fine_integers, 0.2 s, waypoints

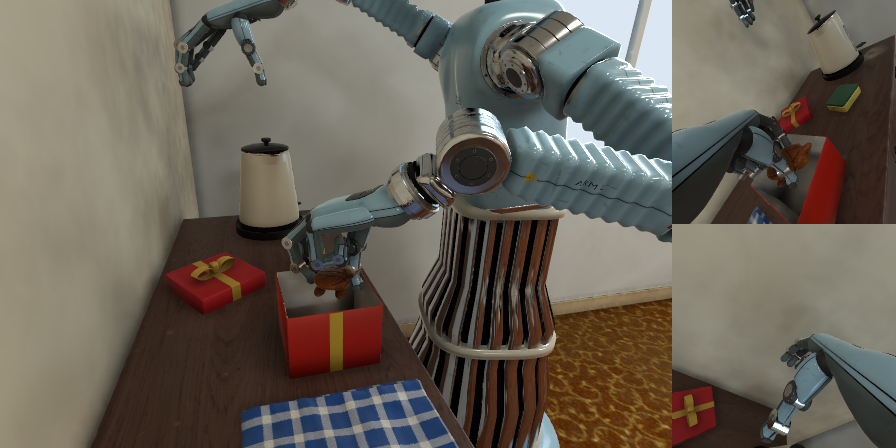R 558 88 1107, 0 0 -100, 100 0 0, 108, tips 16 23 126, 25 155 127, 7 155 127, -11 156 122, -28 156 103. L 363 348 857, 0 0 -100, -90 44 0, 48, tips 16 -56 128, 26 -121 127, 7 -120 127, -10 -65 58, -22 -63 51. Camera 359 820 1112, 0 -93 -36, -100 0 0
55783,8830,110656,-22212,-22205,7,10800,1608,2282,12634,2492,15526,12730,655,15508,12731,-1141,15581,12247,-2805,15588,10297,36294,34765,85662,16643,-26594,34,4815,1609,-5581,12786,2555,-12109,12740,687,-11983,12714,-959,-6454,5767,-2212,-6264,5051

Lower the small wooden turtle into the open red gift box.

55781,8855,110659,-22203,-22213,3,10800,1608,2282,12634,2493,15526,12730,655,15507,12731,-1141,15580,12247,-2805,15589,10297,36322,34793,82127,16670,-26587,48,3317,1668,-6216,12779,2503,-11616,12731,673,-11657,12692,-980,-6483,5760,-2157,-6261,5021
